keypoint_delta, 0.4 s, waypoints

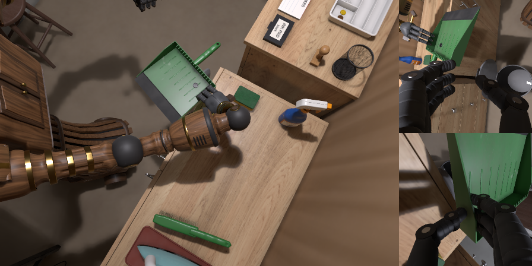R 17 862 311, -39 74 54, -49 -67 56, 0, tips 0 -7 143, 23 9 147, 0 9 147, -23 11 146. L -209 767 635, 30 62 -73, -64 69 32, 30, tips 0 25 145, 23 -23 146, 0 -23 146, -23 -23 146. Camera 1740, -1 98 20, 100 1 0

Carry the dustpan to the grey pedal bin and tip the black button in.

R470487586490499495489499493t500521489i500482490m500480490r500484492 L485495475490518521487514502t500501500i500499500m500499500r500499500
